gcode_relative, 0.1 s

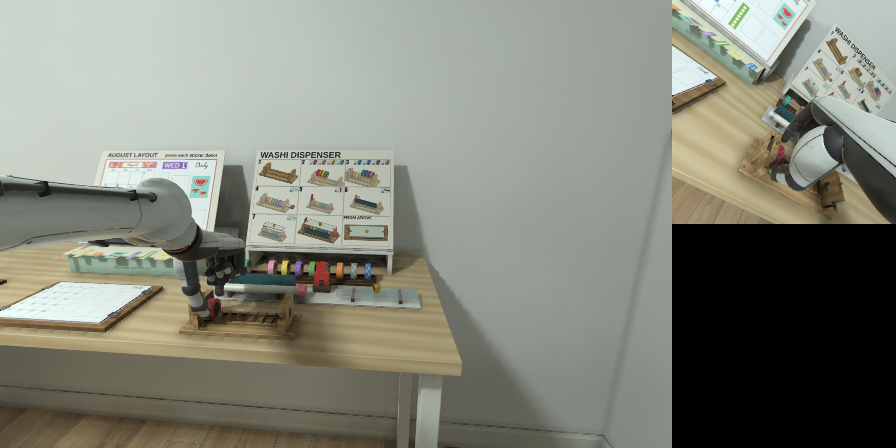R 596 81 836, 20 1 -98, 98 7 20, 28, tips 22 32 176, 22 101 178, 9 61 98, -14 58 86, -31 57 77. Base. Camera -17 -298 1169, 95 18 -25, 18 -98 -1

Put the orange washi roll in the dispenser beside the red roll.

G91 G1 X3.1 Y-2.5 Z17.3 A0.0 B0.0 C0.0 S28.6
M100 (ring) 0.1 0.1 1.0
M100 (little) -1.1 1.1 0.1
